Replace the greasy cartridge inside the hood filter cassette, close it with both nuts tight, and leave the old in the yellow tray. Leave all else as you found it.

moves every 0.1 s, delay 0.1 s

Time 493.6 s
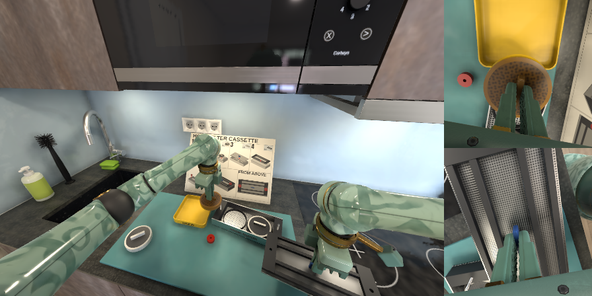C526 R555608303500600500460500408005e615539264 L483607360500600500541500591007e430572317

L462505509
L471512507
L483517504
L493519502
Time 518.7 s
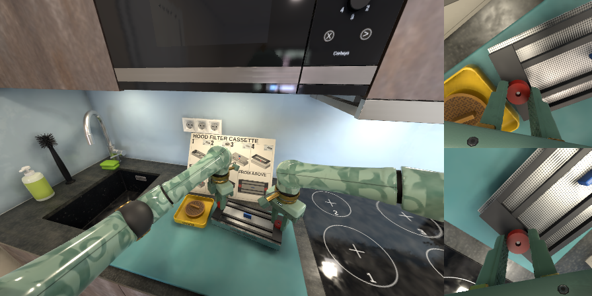C526 R545616338499600501442499582026e589538284 L496617359500600500547500412026e442580315

hold
R503502499499500499512 L498502501500500500512
hold
L500501501
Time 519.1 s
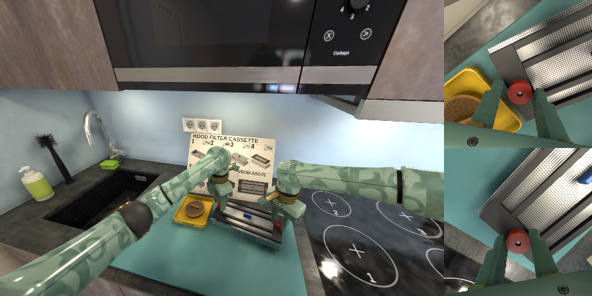C526 R545617338499600500442499582038e590539284 L495617359500600499547499412038e441580314

L500499500501500500500e502503498
R500499499500497499500 L500499499501496500500
R500499499500480500500 L500499499500479500500
R500499500500460500500 L500500500500459500500
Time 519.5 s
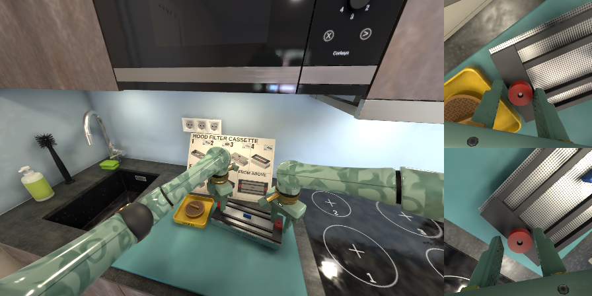C526 R545617338500600500433500575038e590539284 L495617360500600500557500418038e441580314

R500500500499450500500 L500500500500449500500
R499500499499449500500 L500499499499447500500
R499499500499449501500 L500499499499447500500
R499499500499449501500 L500499500499447500500e498496502
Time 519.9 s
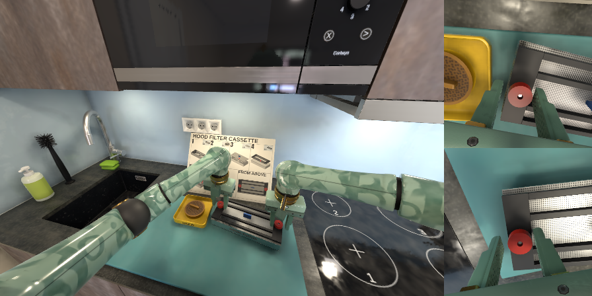C526 R545617338500600500402500520038e591543284 L495617360500600500595500470038e440578315

R500500500500449501500 L501499500500447500500
R500500499500449500500 L501499499499447500500
R500499499499449500500e501507499 L500499499499447500500
R499499500499449500500 L499499499499447500500
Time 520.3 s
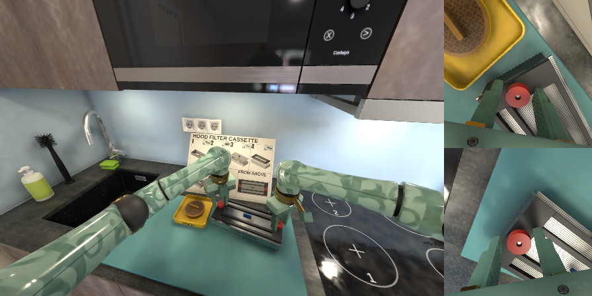C526 R545617338500600500419500441038e592549283 L495617360500600500584500554038e438575317

R499499500499449501500 L499500499499447501500
R499500500500449500500 L501499500499447500500
R500500500500449500500 L501499500500447500500
R500499500499449500500 L500499499500447500500e498495502
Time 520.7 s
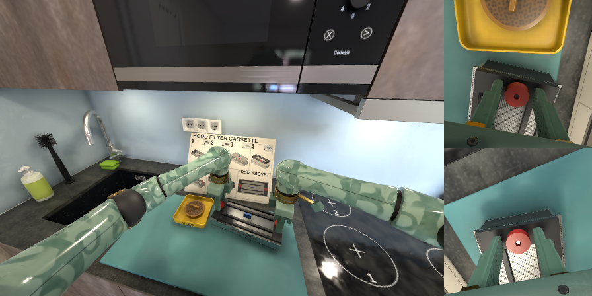C526 R545617338500600500481500402038e592553282 L495617360500600500522500597038e436572318

R499499500499449500500 L500499499499447500500
R499500499500449501500 L500499499499447500500
R500500499500448501500 L500499500499447500500
R500499500500449500500 L500499499499447500500
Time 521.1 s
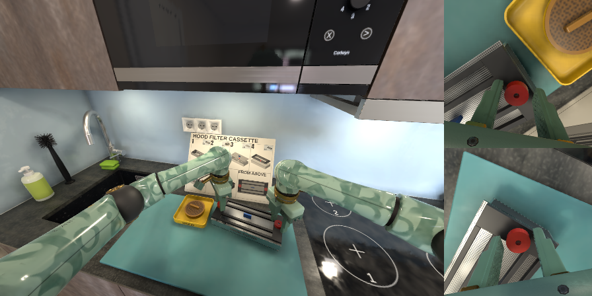C526 R545617338500600500553500415038e592558282 L495617360500600500448500585038e436569319

R499499500499449500500 L500499499499447500500
R499499500499449500500 L500499500500447500500
R500500500500449500500 L500499500500447500500e498496501
R500499500500449500500 L500500499499447500500
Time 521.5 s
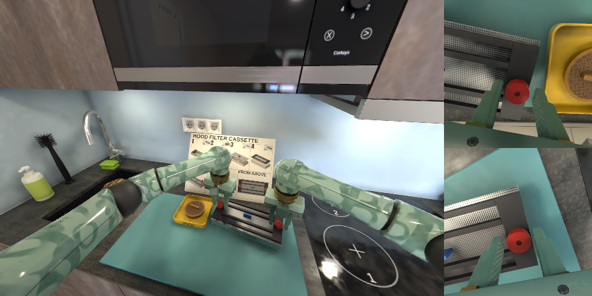C526 R545617338500600500596500474038e591562281 L495617360500600501403500524038e435566320

R500499499500449500500 L500499499499447500500
R500499500500452500500 L500499500499451500500
R500500499500469500500 L500499499500469500500
L500499499500488500500
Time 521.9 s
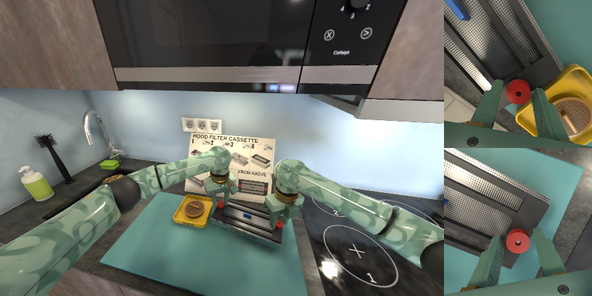C526 R545616338500600500594500533038e591565281 L495617360500600500407500463038e434564320

hold
R500500500500501500476 L500500499500500500476
hold
hold
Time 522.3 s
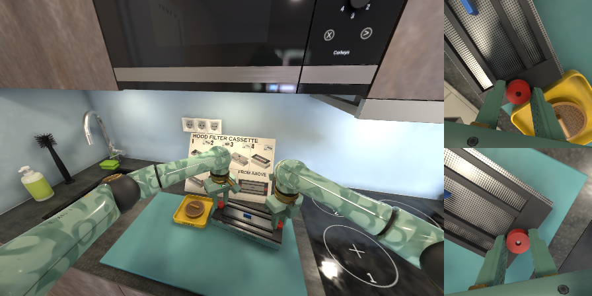C526 R545617338500600500593500537027e590566281 L495617360500600500409500458026e434563321

hold
R500499499500503500500 L500500500500504500500
R500500499500521500500 L500500500500522500500
R500500499500541500500 L500500500500541500500
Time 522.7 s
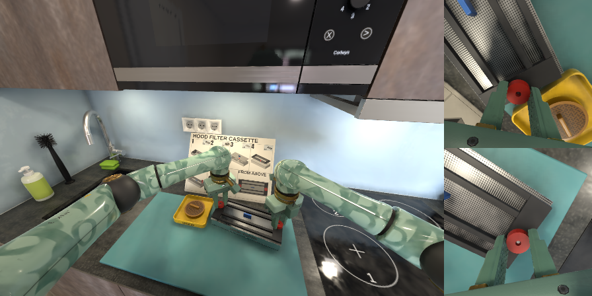C526 R545617338500600500595500532027e590566281 L495617360500600500407500464026e434563321

R500500499500551500500 L500500500501551500500
R500500499501553500500 L500500500501552500500
R500500499501553499500 L499500500500552500500
R500500499501553499500 L499500500501553500500
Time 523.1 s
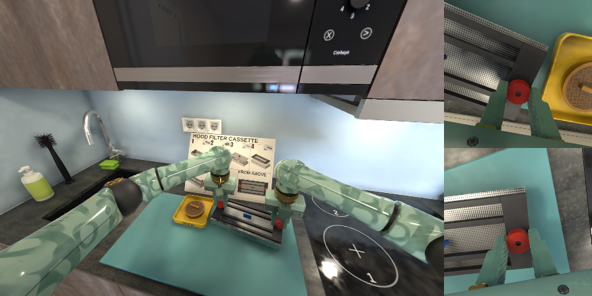C526 R545616338500600500592500460027e591562281 L495617360500600500406500535026e435566320

R500500499501552500500 L499500500501553499500
R500500499501553500500 L499500500501553499500
R500500499501553500500 L499500500501552500500e503510497
R500500499501553499500 L499500500501552500500
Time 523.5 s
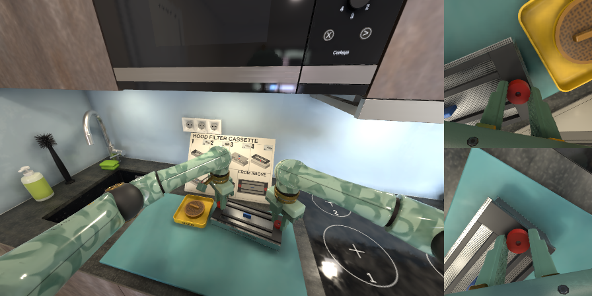C526 R545616338500600500529500404027e592556282 L496617360500600500466500594026e436570319

R500500500501552499500 L499500500501553500500
R500501500501552499500 L498500501501553500500
R500501500501553499500 L498500501501553500500
R501501500501553499500 L499500501501552500500
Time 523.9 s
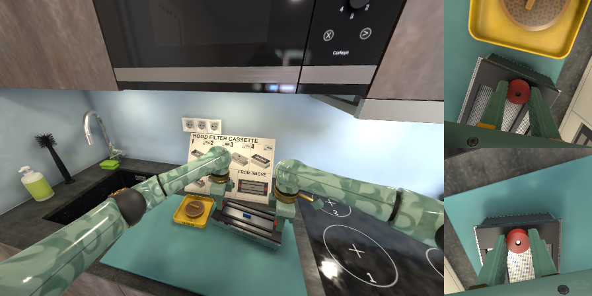C526 R545616338500600500464499407027e592553283 L496617360500600499532501595026e437572318

R501501500501553499500 L499500501501552500500
R501501500501553499500 L499500501502553499500
R501501500501553498500 L499500501502553499500e502510496
R502501500501553498500 L499500501501553499500
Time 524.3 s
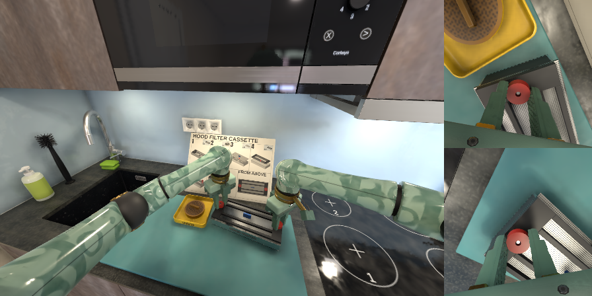C526 R545616338499600499405499467027e591548283 L496617359499600499593501537026e439575317

R502501500501553498500 L499500502501553499500
R502501500501553498500 L499500502501553499500
R503501499501553498500 L499500501501552499500
R503501499500553498500e495484502 L499500501501552499500
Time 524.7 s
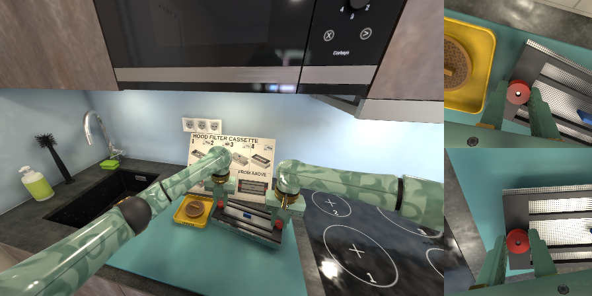C526 R545616338498600500409498542027e591543284 L496617360499600500593501462026e441578316

R503501499500553497500 L499500501501553499500
R503501499500549497500 L499500501501549499500
R504501499499531498500 L499500501500531500500
R504501499499512498500 L499500500500512500500
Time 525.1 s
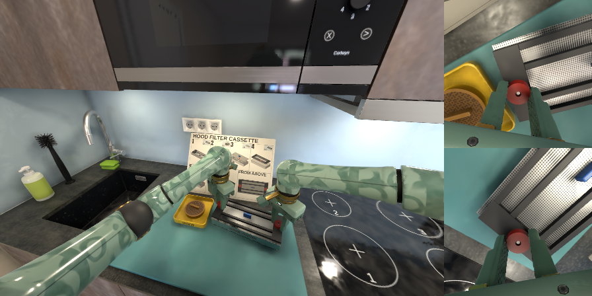C526 R544616338499600501451499587027e589538284 L496617360500600500553500415026e442579315

hold
R503501498
R503501498499499499511 L499500500500499500512
hold
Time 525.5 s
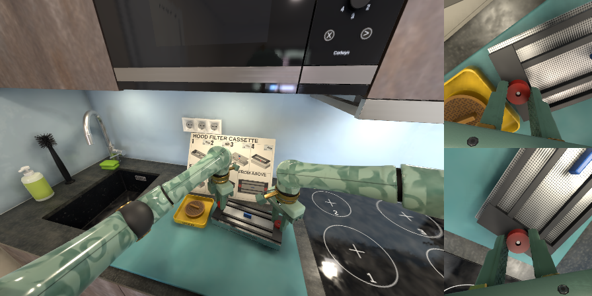C526 R545617338499600501455499589038e589537284 L496617359500600500549500413026e442580315

L499500500
hold
hold
hold
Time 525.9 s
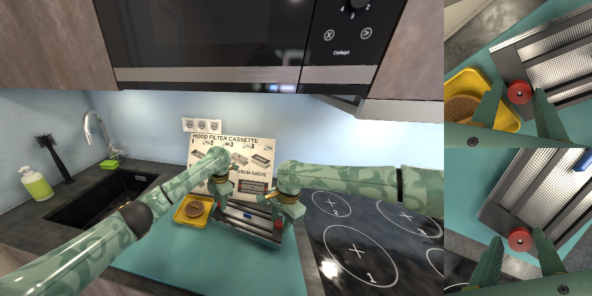C526 R545617338500600500455500589038e589537284 L495617360500600500549500413038e441580314

R500499500500496500500 L501499499500497500500
R500499500500479500500 L500500500500479500500e500501500
R499500499500459500500 L500500500500459500500
R499500499499449500500 L500500499500449500500
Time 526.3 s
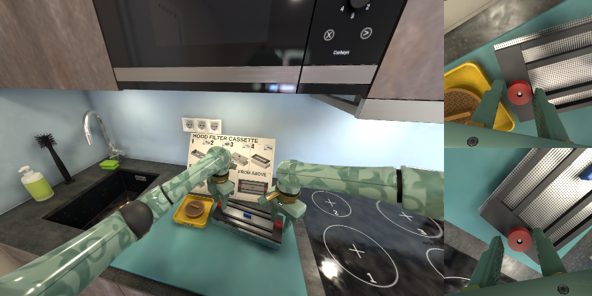C526 R545616338500600500438500578038e589538284 L495617360500600500566500425038e441580315

R500499500499447500500 L500498499500447500500
R500500500499447501500 L500499499499447500500
R500500500500447501500 L500499500499447500500e499495502
R500500500500448501500 L500500500499447500500
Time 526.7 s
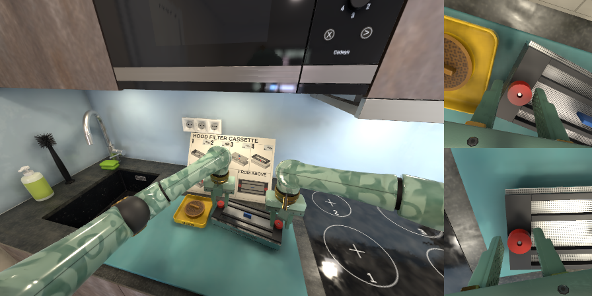C526 R545617338500600500400500503038e591545283 L495617360500600500600500502038e439577316

R500499499499448500500 L501499499500447500500
R499500499499447500500 L500499499500447500500
R499499500500447500500e501508499 L500499500499448500500
R500500500500447500500 L500500500499447500500
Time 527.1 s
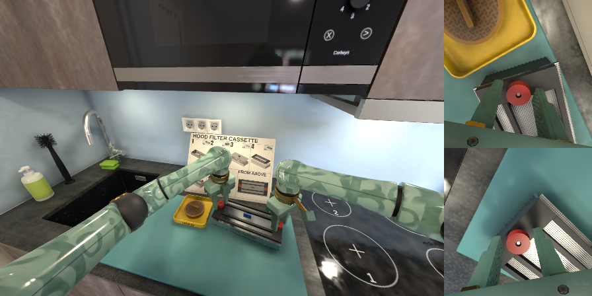C526 R545617338500600500426500433038e592550283 L495617360500600500571500571038e438574317

R500500500499447500500 L500499499499447501500
R499500500499447500500 L500499499499447500500
R499499500499447500500 L500499500500448500500e498496501
R499499499499447501500 L500499500500447500500
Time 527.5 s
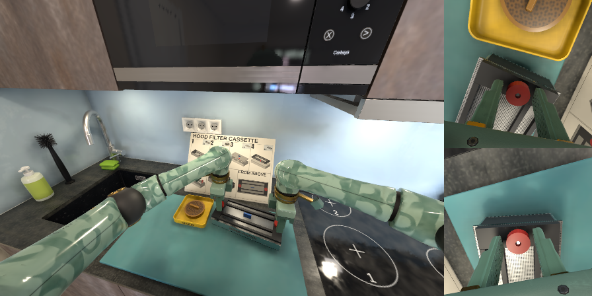C526 R545617338500600500494500400038e592554282 L495617360500600500501500600038e437571318

R500500499500448501500 L500500499499447500500
R500500500500448500500 L500500499499447500500
R500499500500447500500 L500499499499447500500
R499499500499447500500 L500499499499447500500
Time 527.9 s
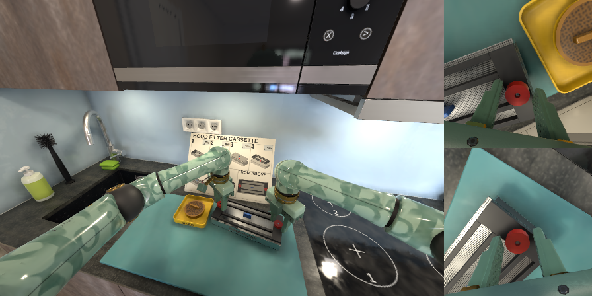C526 R545617338500600500557500418038e592558282 L495617360500600500438500579038e436569319

R500500500499448500500 L500499499500448500500
R499500500500447500500 L501499500500447500500
R500499500500447500500 L501499500499447500500e500495501
R500499499499447500500 L500499500499448500500
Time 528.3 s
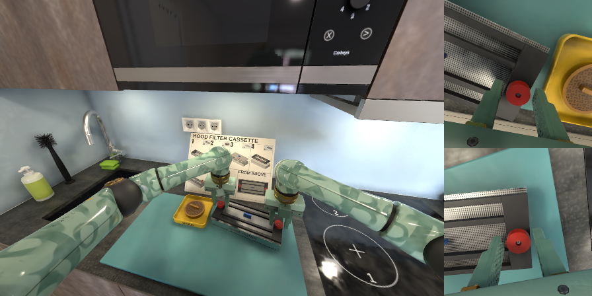C526 R545617338500600500598500481038e591562281 L496617360500600500401500513038e435566320

R500499500499451500500 L500500499499451500500
R499500499500469500500 L499500499500469500500
L500499499500488500500
R500500499500498500500
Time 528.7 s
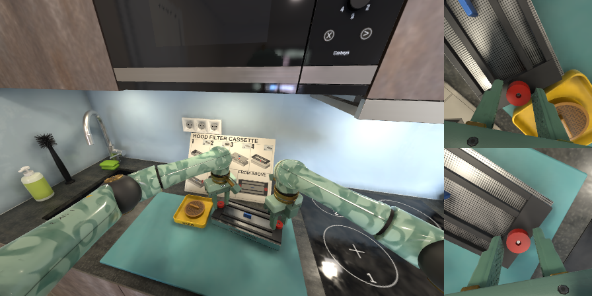C526 R545617338500600500593500536038e590566281 L496617360500600500409500458038e435564320

R500499500500500500476 L500499500500500500476
hold
hold
hold
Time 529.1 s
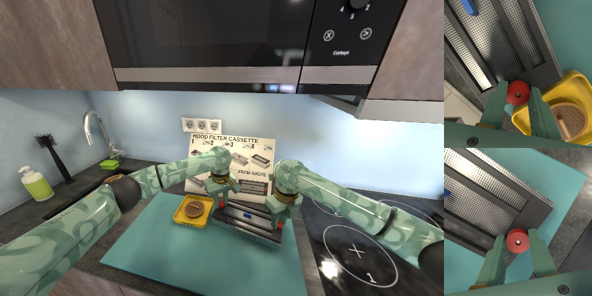C526 R545617338500600500593500537027e590566281 L496617360500600500409500458026e435564320

R500499499500504500500 L500500499500504500500
R500500499500522500500 L500500499500522500500
R500500499501541500500 L500500499500541500500
R500500499501550500500 L500500499501550499500
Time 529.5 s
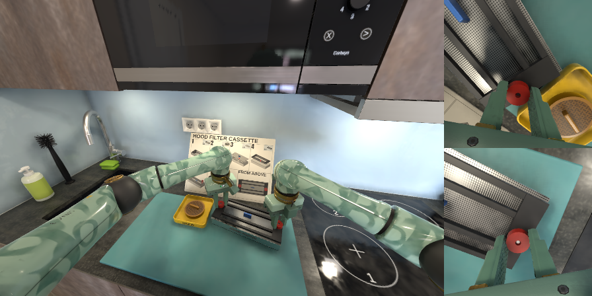C526 R545617338500600500599500517027e590565281 L496617360500600500403500478026e435564320

R500500499501552500500 L500500499501552499500
R500500499501553500500 L500500499500553500500
R500500499501553500500 L500500499500553500500
R500500499501553500500 L500500499500553499500
